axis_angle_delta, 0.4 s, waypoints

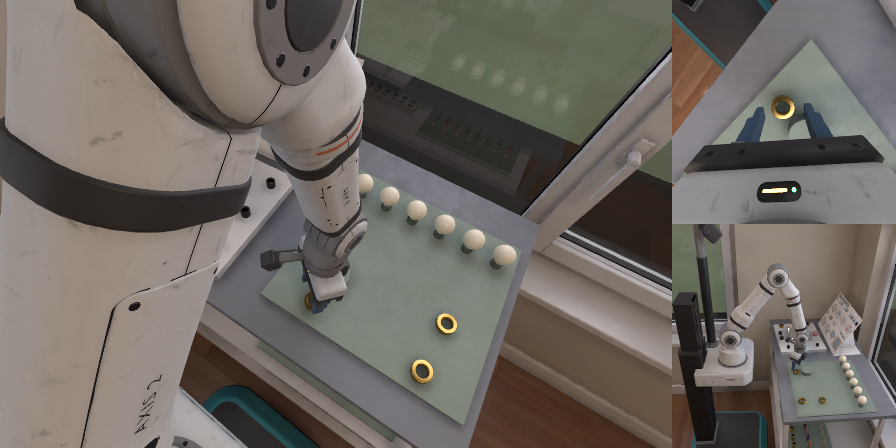R 423 35 58, -9 8 -99, 59 80 1, 56. Base. Camera 205 -106 671, 50 26 -82, 56 -82 8

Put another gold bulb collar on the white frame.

position: 0.3 -0.5 -3.8; rotation: -0.98 -0.10 0.14 0.4
